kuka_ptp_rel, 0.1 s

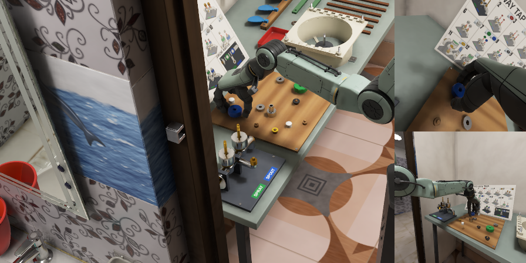R joints -56 16 78 8 -58 -13, 387 527 21, 0 0 -100, 39 92 0, 51, tips 19 21 148, 31 90 149, 8 91 150, -13 49 79. Torso joints 789. Camera -1084 283 1347, 71 18 -68, 15 -98 -10

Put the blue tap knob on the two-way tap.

GRIP(50.3)
SET_thumb({thumb_x 0.1, thumb_y 1.2, thumb_z 0.0})
SET_middle({middle_x 0.0, middle_y -1.3, middle_z 0.7})
